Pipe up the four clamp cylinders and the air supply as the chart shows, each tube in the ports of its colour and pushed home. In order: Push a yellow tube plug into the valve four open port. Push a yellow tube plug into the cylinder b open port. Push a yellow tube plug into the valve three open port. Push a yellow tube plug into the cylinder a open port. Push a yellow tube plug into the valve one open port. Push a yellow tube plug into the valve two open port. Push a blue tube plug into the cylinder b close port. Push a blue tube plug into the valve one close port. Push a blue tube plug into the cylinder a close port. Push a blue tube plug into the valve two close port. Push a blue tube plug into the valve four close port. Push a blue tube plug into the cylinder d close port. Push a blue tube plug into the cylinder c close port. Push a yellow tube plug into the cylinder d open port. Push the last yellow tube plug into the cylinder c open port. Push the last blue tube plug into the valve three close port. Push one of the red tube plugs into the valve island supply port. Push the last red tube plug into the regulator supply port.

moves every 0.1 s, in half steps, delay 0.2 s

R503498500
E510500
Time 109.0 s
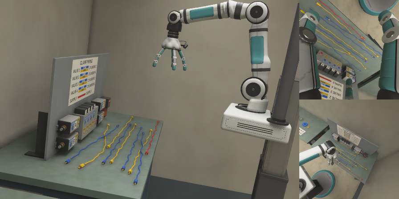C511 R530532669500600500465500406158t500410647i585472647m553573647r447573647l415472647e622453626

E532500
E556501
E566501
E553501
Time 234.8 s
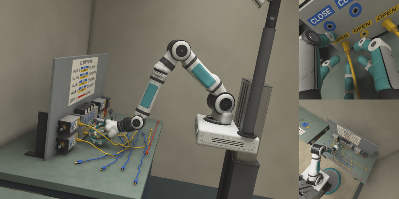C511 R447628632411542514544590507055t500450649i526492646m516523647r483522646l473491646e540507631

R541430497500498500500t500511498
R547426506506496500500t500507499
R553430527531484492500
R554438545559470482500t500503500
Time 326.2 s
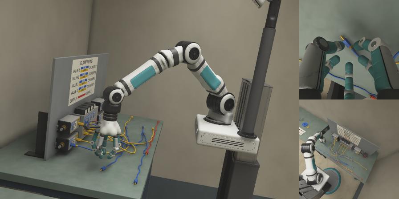C511 R470626562499600495538505592040t500472647i527491646m517523646r483523647l473491646e546509609

hold
Rt500495500i497501500
hold
hold
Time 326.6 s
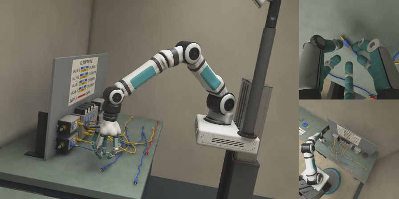C511 R470626562499600495539505592040t500466647i523492647m515520646r485520647l477492646e546509609

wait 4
R507520504500496500500
R512540505501494502500
R510546506501496502500
R507538504500496500500
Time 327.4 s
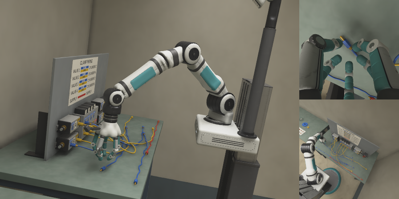C511 R471631562498600495536505593040t500466647i523492647m515520646r486520647l477492646e545510609

R505526503500498500500
R503518503
R502512501
R502510501
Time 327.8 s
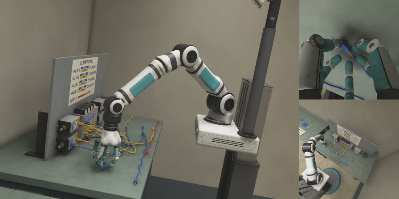C511 R472637562498600496535505594040t500466647i523492646m515520646r486520647l477492646e543513608

hold
hold
hold
hold
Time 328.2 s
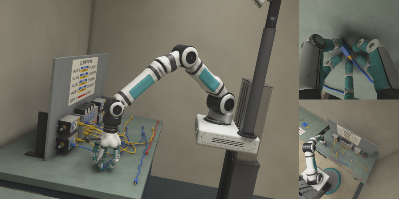C511 R472639562498600495535505594040t500466647i523492647m515520646r486520647l477492646e543514607

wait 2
Ri496501500m497497500r502497500l504502500
hold
Ri496501500m497497500r502497500
Rt500500499i496502500m498496500r503497500l503501500
Ri497501500m498496500r503497500
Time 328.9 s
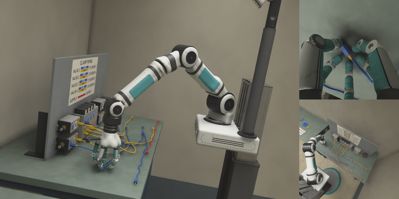C511 R472639562498600495535505594036t500466647i521493647m512517646r487518647l480494646e543514607

Rm498496500r502497500
Rm497497500r502496500
Rt500501501m498497500r502496500
Rt500502501
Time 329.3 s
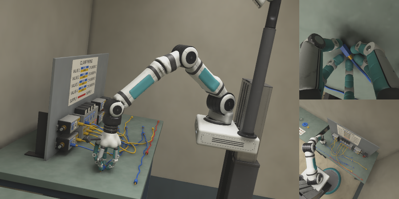C511 R472639562498600495535505594031t500465646i517494647m510514647r490515647l482494646e543514607

Rt500502501
Rt500503501r501499499
hold
R503500503496500501500t500503499i498501500m498498499r503497499l501500500
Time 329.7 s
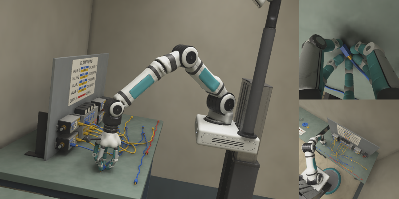C511 R472639562498600495535505594027t500466647i517494647m509512647r491513647l482494646e543514607

R505500505479500508500t500502499i495502500m496495499r504495499l504501500
R506496507461500515500
R505492509459500515500i495502500m499499499r501498499l504501500
R503492510466500513500i494502500l505502500
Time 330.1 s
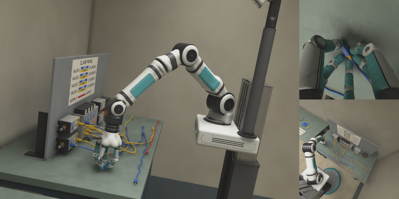C511 R472639562491597476534525591023t500468647i514496647m509510648r491510648l485495647e544509612

R502494508472500512500t500503499i496501498m496496497r505496497l503501498
R504494507472500510500t500508497i490503493m491490494r510489493l510503494
R504492507472500510500t500513495i483505488m487484489r513484488l516505489
R504492507472500510500t500512495i482506488m486484488r514484487l517506489
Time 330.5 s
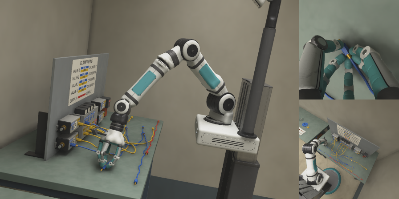C511 R473638563485590459532544584019t500471646i512496647m508509646r492509647l486495646e545506618

R504492505472500512500t500507497
R501492504478500510500t500501500i487507492m489489492r513488490l513506493
R499494504487500506500t500499501i489506494m491491493r511490492l510505494
R501498502l511505494
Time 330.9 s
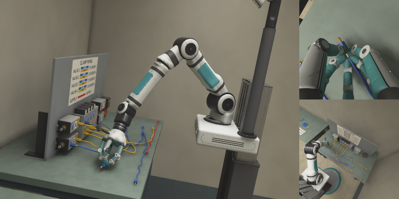C511 R473636564478579443528561574009t500481642i509495645m506505645r492505646l489495645e544505622

Rr512490491
Rm490490492
Ri488506493r512489491
R502496501t500502500i486507491m489488491r514487489l514507492
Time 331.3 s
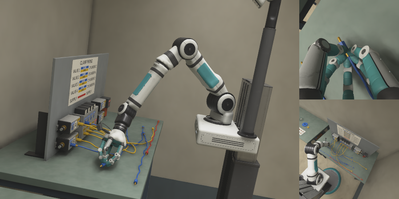C511 R472636564478578441527563573010t500480643i509494646m507506646r491506647l489495646e543505622

R505488503488500503500t500509495i477510482m483480481r520479480l523510483
R505480505477500508500t500511494i474511480m481478479r521477477l526511481
R502474508480500510500t500512493i473512478m481477477r522476475l527511479
R502472506485500506500i472512477m480477476l528511478
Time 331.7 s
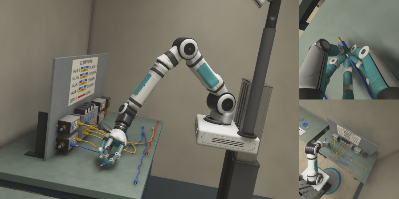C511 R473634564476572435526569568007t500483641i509494646m506505646r492505647l489495646e543505624

R502474501i471512475m480476475r523475473l529512476
R504482501t500510494i470513474m479475474r523474472l530512475
R504488499t500511494i469513473m479475473r524474471l530512474
hold
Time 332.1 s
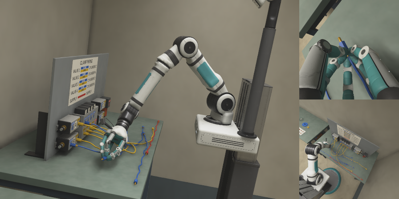C511 R473629564474567431524574563006t500485640i509494646m506504646r492505647l489495646e545503625

hold
R501498502
R501494502
R501474504502506501500
R502450508504518501500
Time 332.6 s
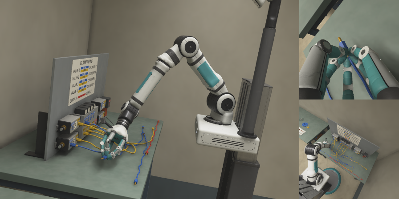C511 R473629564474567431524574563005t500485640i509495646m506504646r492505647l489495646e545503626

R500430515510538497500
R494426524512554492500t500512493i467513471m478473470r525472468l532512472
R488434530512564492500t500515491i464514466m476470465r527469463l535514467
R479450537511566493500t500517489i462515461m474468461r528467458l538514463
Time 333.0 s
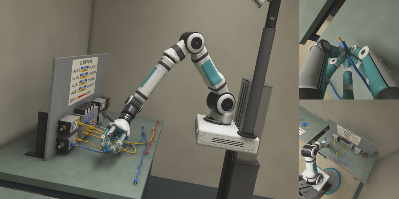C511 R471616567460572444541569559005t500485640i509495646m506504646r492505647l489495646e558492627

R473464538506566492500t500517488i461515459m474468459r529467457l539515461
R467476540505566495500t500518488i460515458m473467458r529466455l540515460
R463486539505566496500t500518488l540515459
R456492537504566499500
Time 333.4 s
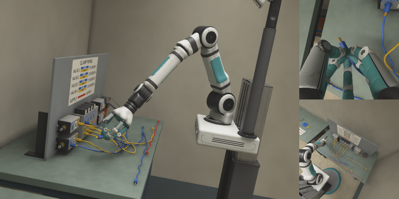C511 R465608576443577472568564535004t500486640i508495646m506504646r492505647l489495646e566488626

R447500533501566502500
R440508531499562504500
R442512522499546504500
R448512516499528504500
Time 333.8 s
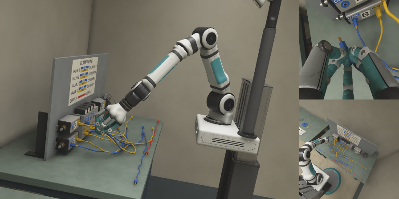C511 R455608583436577498577564504004t500487639i508495647m506504646r492505647l489496646e561492620

R468506511501514504500t500515490i461515460m474468460r528467457l539514461
Rt500510494i467513469m477473469r525471467l533512470
Rt500508496i469513473m478474473r524473471l531511474
R502498501
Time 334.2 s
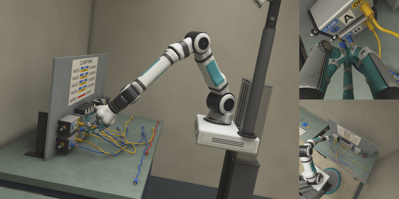C511 R446610586435576510575565490004t500487639i508495647m506504646r492505647l489495646e555497618

Rm478474472r524473470
Rt500509495i468513472r525472470
Rl532512473
R492496502498502501500
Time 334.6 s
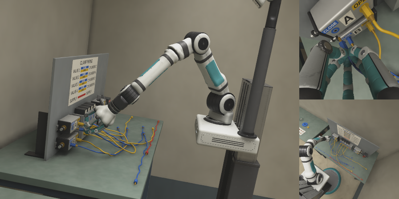C511 R446610586435576510575566491004t500487640i508495647m506504646r492505648l489495647e555497618

R480496503499502498500r525471471
R478496504499502498500
R486496504r525471470
R495498504r525471470
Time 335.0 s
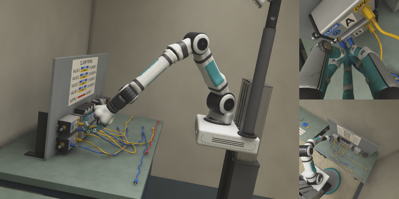C511 R443610586436576510575565490004t500487640i509494647m506504647r492505648l489495647e553499617

R497498503
R494498502
R494498502
R497498503t500511493i466514469m476473468r526469467l533513470
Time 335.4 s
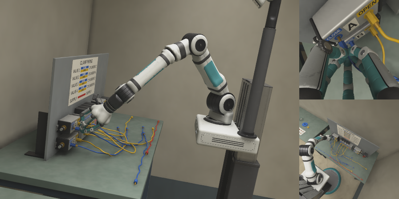C511 R441610586436576511575565489004t500487640i509494647m507504647r493505648l490495647e552499617

Rt500514491i463515463m474470463r528466461l536514465
Rt500517489i460516459m472468458r530464456l539515460
Rt500518488i459516456m472467455r531463453l540515458
R498498501
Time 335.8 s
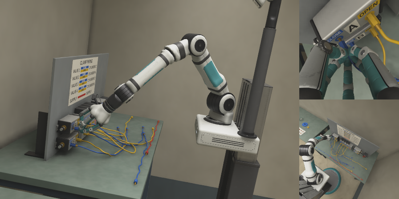C511 R440610587436576511575565489004t500487640i509494647m507504647r493505648l490495647e552500617

R494496502m471466455
R490496503
R486496504
R486496504i458517455m470465456r532461454l540516457
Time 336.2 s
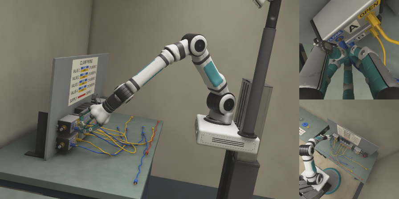C511 R440610587436576511575565489001t500490639i509494647m507503646r493504648l490495646e551500617

R485494504m469464457l540516458
R481494505m469463455
R478496504i457517455m468463454r533460452
R478494504m467462453r533459451l540516457
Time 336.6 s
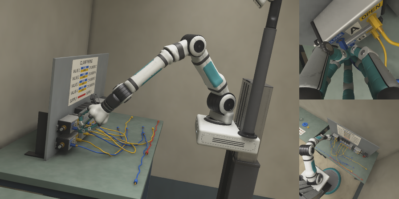C511 R438610587437577510576564489000t500491638i509493647m507503648r494503650l491495647e550501617

R476496504
hold
R479496506m466461451r534458449l541515457
Rt500492505i487507492m487490491r512488491l511505493
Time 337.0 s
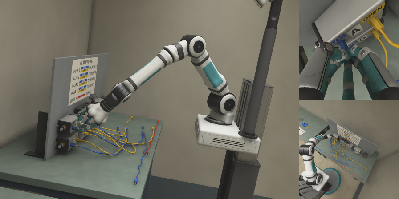C511 R438610587437577511576564489000t500491638i509494647m507503650r494504650l491495646e550501617

Rt500500501i476511482m480479480r520477480l522509483
R481498505t500498502i482509486m484484485r516483485l516507487
R486500504t500492504i498502494m496499493r504497493l501501495
R489498505t500485507i513497499m507515498r493512496l488496500
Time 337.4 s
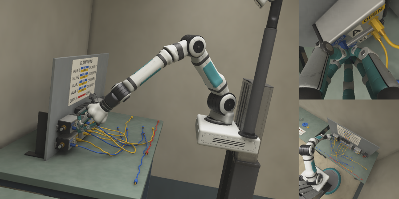C511 R437610587437577510576564489003t500490640i509496647m507506650r493506651l490496646e550501617

R493498504t500483508i515496501m508516497r489518498l486495501
Rt500479510i513496502m509516497r490516496
R497498503t500475511m505507499r494509498l493498501
Rt500472511m502502500r499502499
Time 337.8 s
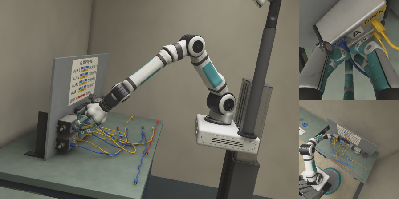C511 R437610587436576510575565489023t500490638i522493647m514519646r486520647l478493646e550501617

Rt500470512r501499501
Rt500481508
R503498503t500497502
R507494502
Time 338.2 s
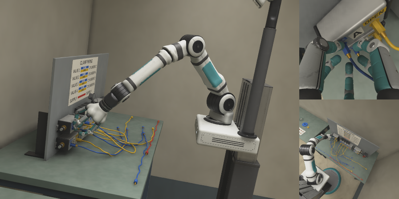C511 R437610587436576510575565489039t500471648i524492647m516522646r485522647l475492647e550501617

R515492500t500499500
R524490498
R534484497t500503499
R541474497t500504499
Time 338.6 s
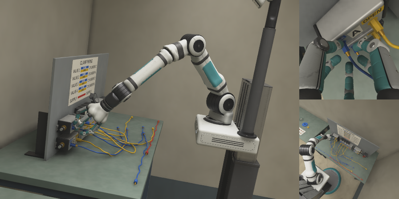C511 R440608587436576510575565489039t500470648i524492647m516521646r485521647l475492647e552499618

R541460497
R541450497t500502499
R547448514504496499500
R558456546510490497500
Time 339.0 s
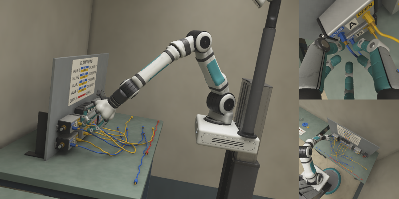C511 R447601586436576510575565489037t500473647i524492647m516521646r485521647l475492647e560493620

R558468575524472498500
R548482591541450499500
R536492594553436498500
R531496591555432497500
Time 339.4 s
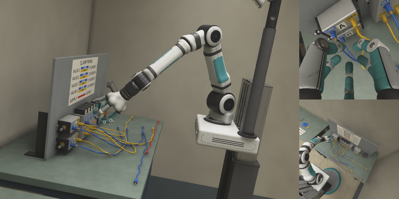C511 R459594602434574510574563525037t500474647i524492647m516521646r485521647l475492647e572485629

R528496586555432497500
R525498582557432497500
R524500579557432497500
R521500577557432497500
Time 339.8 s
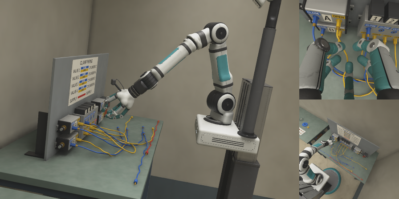C511 R465594620431572505546538580037t500474647i524492647m516521646r485521647l475492647e580481637

R521500575557432497500
R520504573557432495500
R518504572557432495500
R516504572557432495500
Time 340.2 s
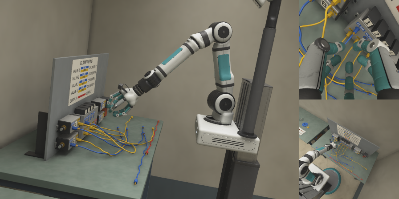C511 R468594634432573501505503600037t500474647i524492647m516521646r485521647l475492647e586479642

R516504568552434494500
R515506564548438495500
R515508562546440496500
R515510564548436493500
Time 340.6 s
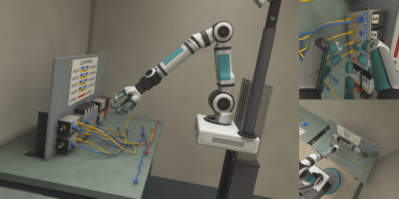C511 R472595649435576497452462579037t500474647i524492647m516521646r485521647l475492647e588479645

R514510567552432492500
R515510569554428492500
R515510569551428490500
R515510569549426489500
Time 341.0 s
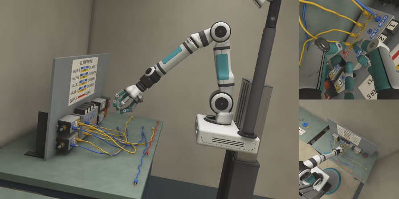C511 R474597662441581495423446534037t500474647i524492647m516521646r485521647l475492647e586479648

R512512567546426487500
R512512567546426485500
R513514569545424484500
R513516571541422483500
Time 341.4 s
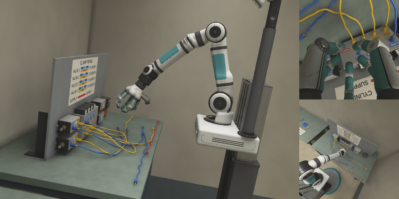C511 R477600676452588495417453469037t500474647i524492647m516521646r485521647l475492647e581481653

R513520571538422481500
R513522571538422479500
R513526571535422476500
R514532573530422473500
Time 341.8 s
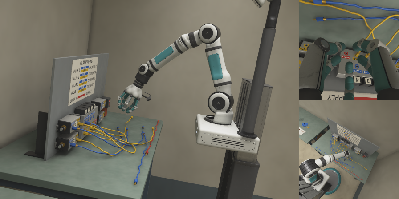C511 R480605691468595498448480417037t500474647i524492647m516521646r485521647l475492647e574484658

R512542575528422472500
R512556573523424469500
R510568566516432469500
R508566544506460478500
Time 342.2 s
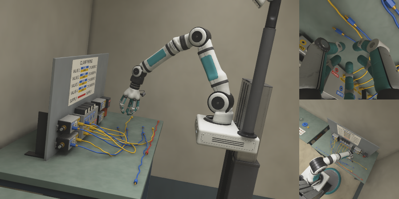C511 R483617709491600504509505401037t500474647i524492647m516521646r485521647l475492647e562491667

R506554521501490489500
R504528507
R502508501500502500500
hold
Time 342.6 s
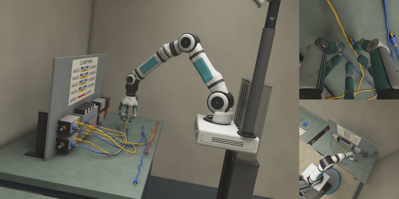C511 R484626714499600505520505402037t500474647i524492647m516521646r485521647l475492647e554499673

hold
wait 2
R501498498
hold
R501498498
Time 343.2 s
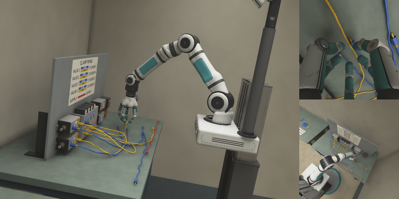C511 R484626714499600505519505402037t500474647i524492647m516521646r485521647l475492647e554499673

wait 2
Rt500498500i499501500m499498500r501499500l501500500
Rt500492500
Rt500492500
Rr500499500
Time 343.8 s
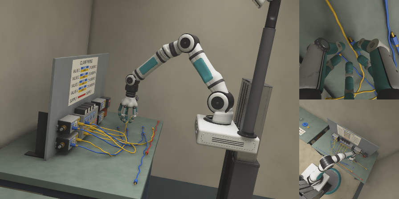C511 R484626714499600505519505402037t500471647i524492647m515520646r485521647l476492647e554499672

hold
hold
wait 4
R511496480500508500500
R522496465500516500500
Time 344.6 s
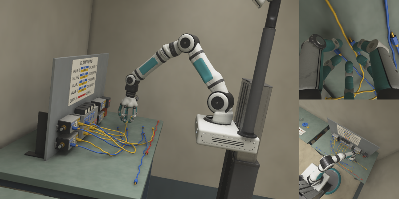C511 R484626714499600505519505402040t500465647i524492647m515520646r485520647l476492646e554499672

R517496472500514500500
hold
hold
hold
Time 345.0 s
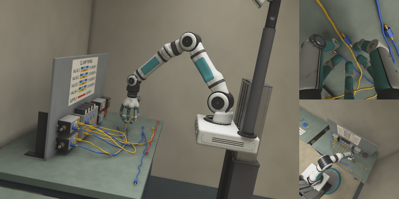C511 R487626709499600505511505401040t500465647i524493647m515520646r485520647l476492646e556496670

hold
hold
R502522499496496499500
R502544499491494498500
